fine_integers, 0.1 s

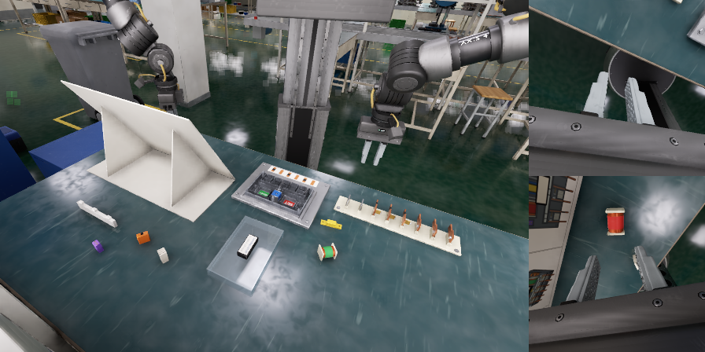R 154 -453 80, 0 0 -100, -97 -26 0, 46. L 285 184 80, 1 0 -100, -20 -98 0, 24. Base. Camera 931 -78 502, -78 -6 -62, -10 99 3
15380,-45288,8038,-24913,19128,-42,4597,28477,18381,8021,-31223,3181,-104,2360,0,0,0

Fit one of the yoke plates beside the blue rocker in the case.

15553,-45394,7930,-24922,19137,21,4597,28823,18173,7916,-31215,3172,-29,2360,3439,-117,-738
